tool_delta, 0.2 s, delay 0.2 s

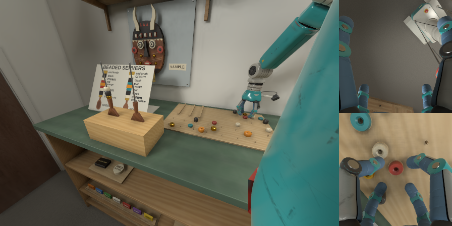R 409 264 543, 0 100 -1, -100 0 -2, 44, tips 0 -29 123, 29 0 123, 0 29 123, -28 0 124. L -390 -172 37, 0 100 0, 66 0 75, 126, tips 0 73 123, 73 0 123, 0 -73 123, -73 0 123. Base. Head -49 26. Camera 1102, 0 44 90, 100 0 0

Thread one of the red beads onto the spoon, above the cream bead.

R500500519500500500486t500506500i491500500m500492500r509500500 L500500500 B500500500
